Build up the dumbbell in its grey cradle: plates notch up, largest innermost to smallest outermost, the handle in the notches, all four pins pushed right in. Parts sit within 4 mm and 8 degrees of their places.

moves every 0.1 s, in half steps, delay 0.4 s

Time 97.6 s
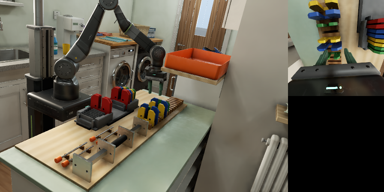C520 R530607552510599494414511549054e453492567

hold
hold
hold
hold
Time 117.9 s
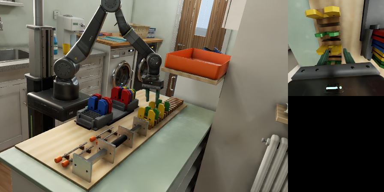C520 R527618545510599494413512549048e458495564

R486498508
hold
R497500499500500500500
hold
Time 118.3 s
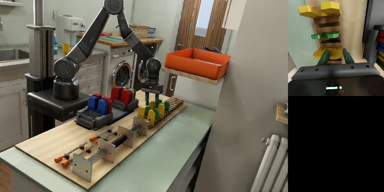C520 R526622545511599494413512549038e459495565

hold
hold
R491484504
R484464508
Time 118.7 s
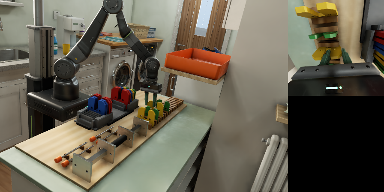C520 R526621546511599494413512549037e459495565

R477434513
R470408516500500500500
R464396513
R462396508501500502500
R449404496
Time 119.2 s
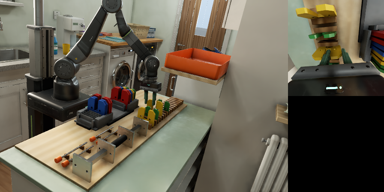C520 R523617547510599494413512549037e452491565

R435418482503500501500
R417444463503500501500
R410470449501500502500
R407486441501500502500
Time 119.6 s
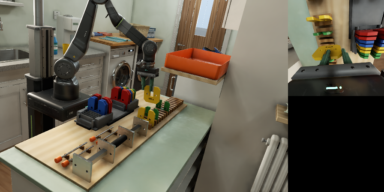C520 R516595549508600495413510549037e433483565

R406494439501500504500
R406496439501500504500
R408496439
R406496437501500502500
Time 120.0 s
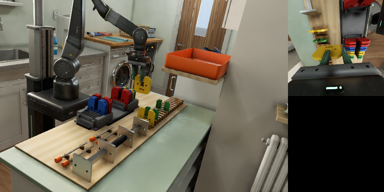C520 R498586541507600496413508549037e415479563

R406496439501500504500
R408498439
R408498439499500503500
R412500442499500503500
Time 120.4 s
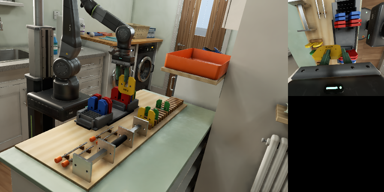C520 R477585528505600498413505549037e402479564

R421508449501500502500
R442528464501500502500
R463548482
R487568501499500503500
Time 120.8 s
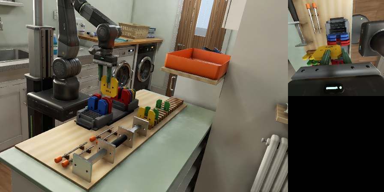C520 R457586514502600499413502549037e396479568

R504576516
R508562516
R504540511
R500518506
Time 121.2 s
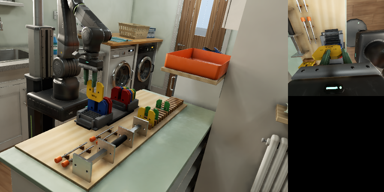C520 R445594508501600500413501549037e401479564

R501502502
hold
hold
R501504502
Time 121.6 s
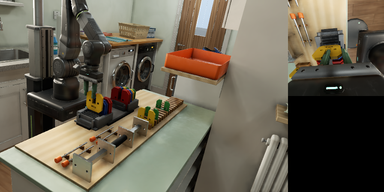C520 R447607511500600500413500549037e408479559

R501510502501500497500
R501514502
R500516500
R500522500
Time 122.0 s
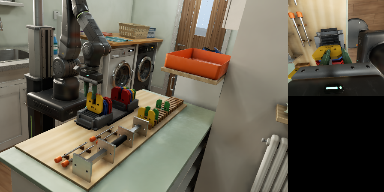C520 R447608511500600500413500549037e409479559

R500526500
R500522500
R499518503500500500510
R499510503500500500508
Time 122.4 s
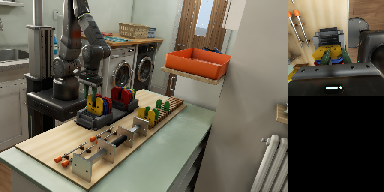C520 R447612511501600501413500549037e413480556

hold
hold
hold
hold
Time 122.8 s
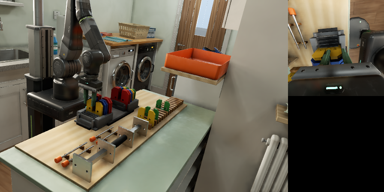C520 R447616511500600501413500549040e417480552

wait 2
R498482501
R499464498
R506446500
R518438502
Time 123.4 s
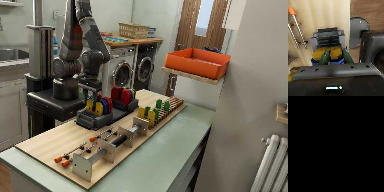C520 R447616511501600501413500549045e417480552

R541450508
R567470513
R587488516
R600498520
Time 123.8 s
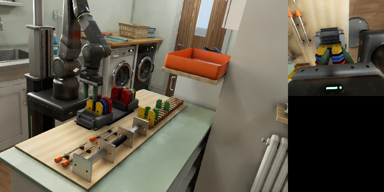C520 R449606511501600500413501549045e408479559

R602500521
R602500521
R602500521
R603502523
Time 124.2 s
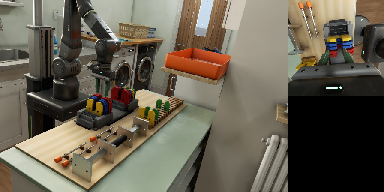C520 R466602514500600500413500549045e415480558

R602504521
R600508516
R586520506500498500500
R567532496
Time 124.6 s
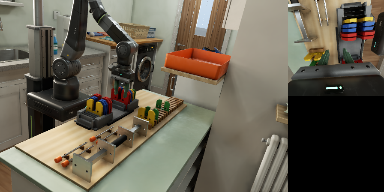C520 R489602519500600500413500549045e429483555

R546538491499500498500
R525536488
R510524492
R503512497
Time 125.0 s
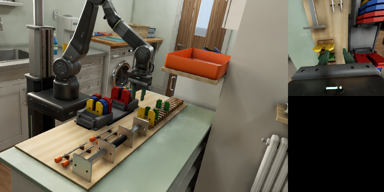C520 R509606520499600500413499549045e445489553

R500504500
hold
hold
hold
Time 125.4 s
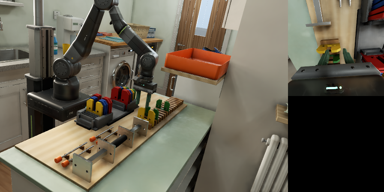C520 R513612519500600500413500549045e452492551

hold
hold
R496498500
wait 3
R496510501
R496522501
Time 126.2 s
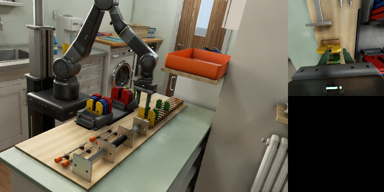C520 R513612519500600500413500549045e452492551

R498530501
R498534501
R498530501
R498522501
hold
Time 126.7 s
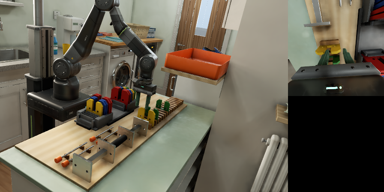C520 R512617519500600500413500549045e454493550

hold
R498498501500500500483
hold
hold
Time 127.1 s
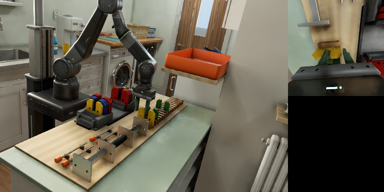C520 R512622519500600500413500549045e457495550

hold
hold
hold
hold
hold
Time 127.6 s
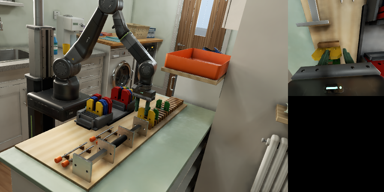C520 R513622519500600500413500549037e457495550

R491484504
R482466509
R472438515
R462418519
R457406523
R453406522
R444410517
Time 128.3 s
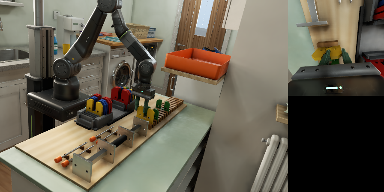C520 R510617520499600500413499549037e451491552

R433418508
R418436493
R409454479
R404474468
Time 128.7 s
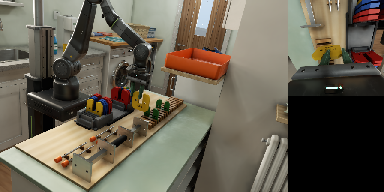C520 R500598525500600500413500549037e431483557

R402488460
R402494456
R404496455
R404498455
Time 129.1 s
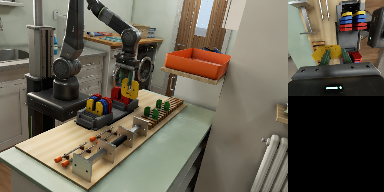C520 R482586523500600500413500549037e411479561

R405502459
R421514466
R441532475
R468558489
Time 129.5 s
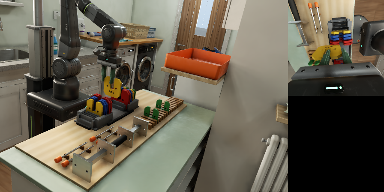C520 R461585513500600501413500549037e400479565

R487574501
R498568505
R502552506
R502530506
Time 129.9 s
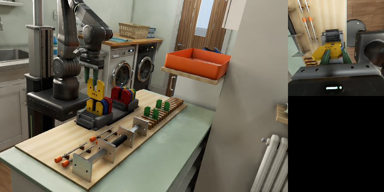C520 R445591507500600500413500549037e400479565

R501514502
hold
hold
hold
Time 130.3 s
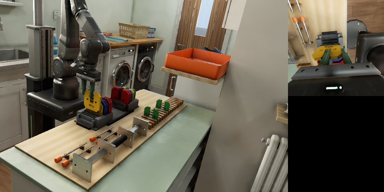C520 R445605508500600500413500549037e408479559

R501498502499500498500
hold
R501502502
R501508504
R501514504
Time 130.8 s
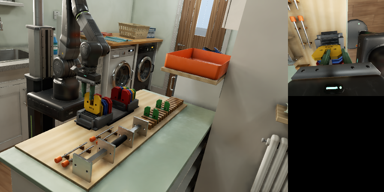C520 R445607508500600500413500549037e409479558

R501518502
R500524500
R500528500
R500524500
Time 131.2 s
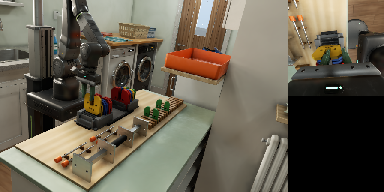C520 R445609508500600500413500549037e411479557

R500520500502500499510
R499510503502500499508
hold
hold
